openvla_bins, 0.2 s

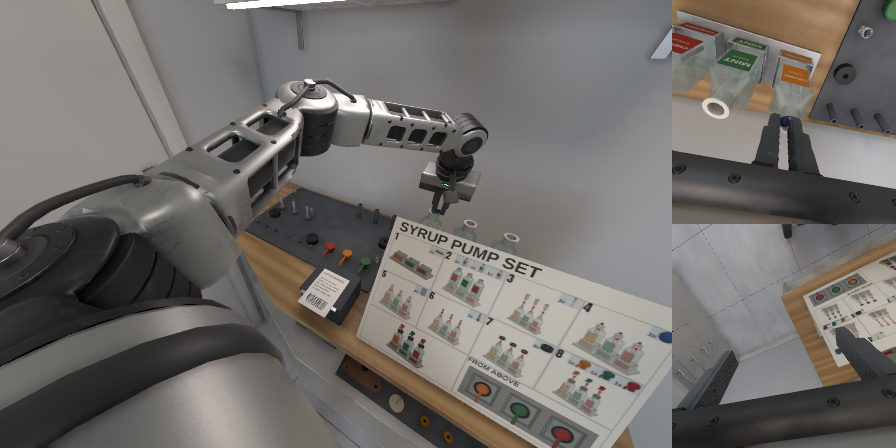R 434 119 36, 0 77 64, -71 -45 54, 110. L 266 -40 576, 16 58 80, -84 -35 42, 10. Base. Head 44 40. Camera 547, 0 -77 -64

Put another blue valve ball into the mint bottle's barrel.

128 128 128 128 128 128 255 162 133 118 129 132 129 18 128 128 128 128 128
